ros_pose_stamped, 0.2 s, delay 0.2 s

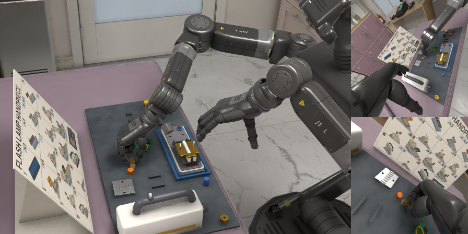R 681 -125 32, 0 0 -100, 100 -10 0, 3, tips 15 33 125, 15 60 126, 7 44 74, -10 40 66, -22 39 60. L 522 148 291, 0 0 -100, -77 64 0, 96, tips 15 12 123, 21 -106 124, 4 -106 125, -13 -107 122, -28 -104 102. Camera 922 867 950, -28 -75 -60, -94 33 3
right_pose: {position: {x: 0.6815, y: -0.1255, z: 0.0317}, orientation: {x: -0.741, y: -0.671, z: 0.000, w: 0.001}}
right_gripper: {position: 0.0034}
right_thumb: {thumb_x: 0.0147, thumb_y: 0.0334, thumb_z: 0.1247}
right_index: {index_x: 0.0155, index_y: 0.0601, index_z: 0.1259}
right_middle: {middle_x: 0.0065, middle_y: 0.0435, middle_z: 0.0745}
right_ring: {ring_x: -0.0097, ring_y: 0.0399, ring_z: 0.0662}
right_little: {little_x: -0.0215, little_y: 0.0387, little_z: 0.0597}
left_pose: {position: {x: 0.5215, y: 0.1485, z: 0.2911}, orientation: {x: 0.423, y: -0.906, z: 0.001, w: 0.001}}
left_gripper: {position: 0.0960}
left_thumb: {thumb_x: 0.0151, thumb_y: 0.0120, thumb_z: 0.1231}
left_index: {index_x: 0.0211, index_y: -0.1057, index_z: 0.1242}
left_middle: {middle_x: 0.0040, middle_y: -0.1062, middle_z: 0.1253}
left_ring: {ring_x: -0.0125, ring_y: -0.1069, ring_z: 0.1216}
left_little: {little_x: -0.0281, little_y: -0.1044, little_z: 0.1022}

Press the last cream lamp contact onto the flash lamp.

right_pose: {position: {x: 0.6561, y: -0.1377, z: 0.0457}, orientation: {x: -0.741, y: -0.671, z: 0.000, w: 0.001}}
right_gripper: {position: 0.0000}
right_thumb: {thumb_x: 0.0168, thumb_y: 0.0538, thumb_z: 0.1166}
right_index: {index_x: 0.0187, index_y: 0.0398, index_z: 0.1176}
right_middle: {middle_x: 0.0066, middle_y: 0.0436, middle_z: 0.0698}
right_ring: {ring_x: -0.0097, ring_y: 0.0399, ring_z: 0.0615}
right_little: {little_x: -0.0203, little_y: 0.0400, little_z: 0.0549}
left_pose: {position: {x: 0.5215, y: 0.1484, z: 0.2912}, orientation: {x: 0.423, y: -0.906, z: 0.000, w: 0.001}}
